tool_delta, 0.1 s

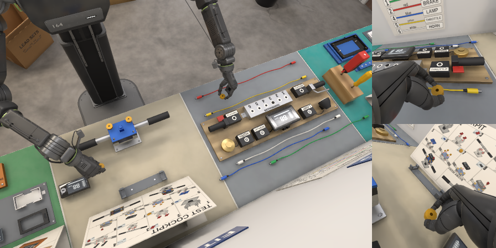R -251 943 210, 16 97 18, 74 0 -67, 10, tips 13 23 104, 13 55 105, 5 38 53, -9 36 47, -18 35 43. L 261 945 557, -30 87 -40, -80 0 61, 11, tips 14 -23 104, 13 -55 105, 5 -38 53, -8 -36 47, -18 -35 43. Base. Camera 1015, 8 92 39, 100 -9 0

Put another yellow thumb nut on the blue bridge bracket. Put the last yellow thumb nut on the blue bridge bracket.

R549488478507501479490t500505499i501495498m500500501r500500500l501500500 L564527503493501510489t500494499i501506499m500500500r500501500l501501501 B500500500
